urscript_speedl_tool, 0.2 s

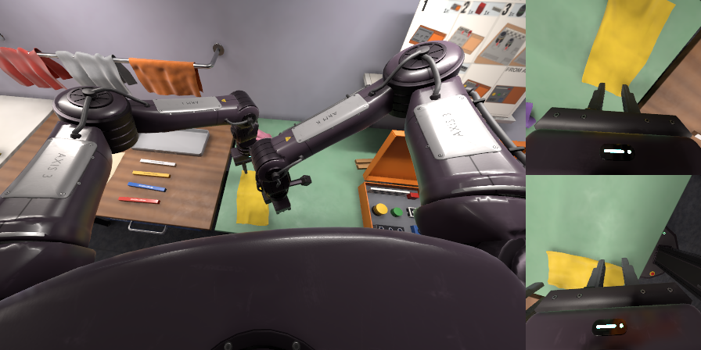R 59 597 206, 14 99 5, 30 1 -95, 30. L -49 610 351, 3 100 -9, -95 0 -33, 30. Base. Head -6 62. Camera 707, 0 88 47, 100 0 0

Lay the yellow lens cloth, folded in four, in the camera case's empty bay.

speedl(in_tool([0.039, -0.019, -0.025, -0.21, 0.00, 1.19]), a=5) # right
rq_move(186) # right
speedl(in_tool([-0.011, 0.070, -0.030, 0.04, 0.00, -0.35]), a=5) # left
rq_move(186) # left
set_base([0.000, 0.000, 0.00])
set_head([0.00, 0.00])
